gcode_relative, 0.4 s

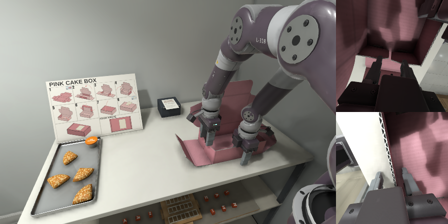R 437 0 877, -1 0 -100, 100 -2 -1, 49. L 520 124 940, -1 0 -100, -100 0 1, 47. Base. Camera 33 424 1418, 82 -22 -53, -26 -96 -1

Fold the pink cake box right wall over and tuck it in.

T1 G91 G1 X7.6 Y-14.5 Z76.8 A0.0 B0.1 C-4.0 S59.2
T2 G91 G1 X0.5 Y0.0 Z-0.3 A0.0 B0.0 C0.0 S45.7
